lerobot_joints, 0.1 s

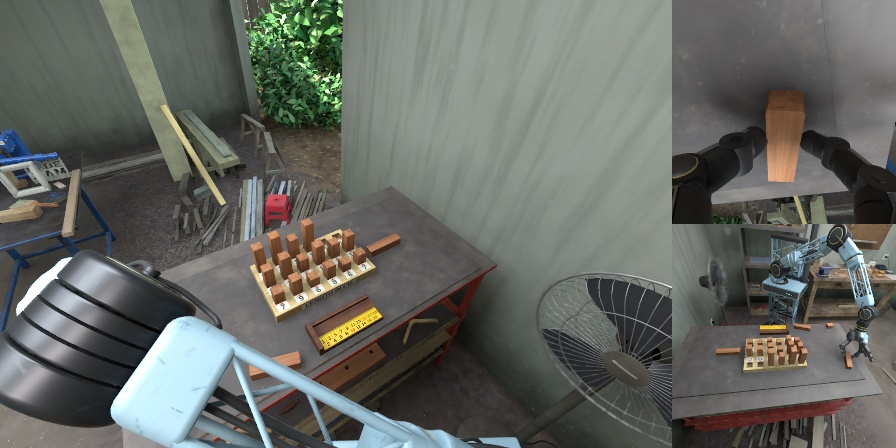R joints -78 52 -24 82 5 35 -40, 512 712 52, 34 7 -94, -20 98 0, 29, tips 0 -28 175, 30 121 160, 0 25 178, -30 125 157. Torso joints 492. Base. Camera 25 203 822, 76 -1 -65, -2 -100 0
{"j1.pos": -77.6, "j2.pos": 52.3, "j3.pos": -24.0, "j4.pos": 82.4, "j5.pos": 4.6, "j6.pos": 35.3, "j7.pos": -40.3, "grip.pos": 19, "thumb_x.pos": 0.0, "thumb_y.pos": -27.9, "thumb_z.pos": 175.3, "index_x.pos": 30.3, "index_y.pos": 120.8, "index_z.pos": 160.5, "middle_x.pos": 0.0, "middle_y.pos": 24.9, "middle_z.pos": 178.0, "ring_x.pos": -30.3, "ring_y.pos": 124.7, "ring_z.pos": 156.7, "t1.pos": 491.5, "forward.pos": 0.0, "left.pos": 0.0, "turn_left.pos": 0.0}

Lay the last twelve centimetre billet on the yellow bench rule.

{"j1.pos": -77.5, "j2.pos": 52.6, "j3.pos": -23.9, "j4.pos": 82.5, "j5.pos": 4.6, "j6.pos": 34.8, "j7.pos": -40.2, "grip.pos": 8, "thumb_x.pos": 0.0, "thumb_y.pos": -12.4, "thumb_z.pos": 169.8, "index_x.pos": 30.3, "index_y.pos": 120.4, "index_z.pos": 160.9, "middle_x.pos": 0.0, "middle_y.pos": -0.1, "middle_z.pos": 167.4, "ring_x.pos": -30.3, "ring_y.pos": 118.9, "ring_z.pos": 161.6, "t1.pos": 491.6, "forward.pos": 0.1, "left.pos": 0.0, "turn_left.pos": 0.0}
